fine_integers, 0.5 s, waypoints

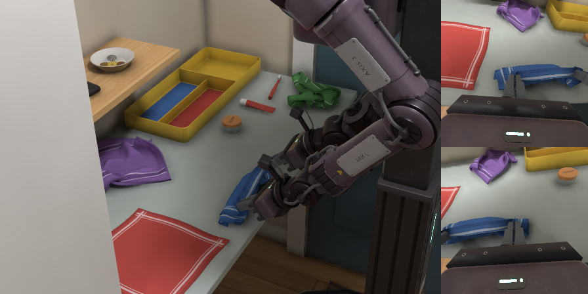R 251 -63 39, 80 11 -60, 8 -99 -6, 3. L 232 106 38, 80 -11 -59, -8 -99 6, 2. Base. Camera -323 1167 995, 42 -72 -55, -88 -48 -3
25127,-6289,3904,-27235,-708,-13629,253,23195,10588,3792,27200,-721,13720,250,0,0,0

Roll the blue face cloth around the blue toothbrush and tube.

24134,-6193,3065,-25823,-902,-16322,422,22181,10556,2862,25766,-874,16322,411,-4,-12,1
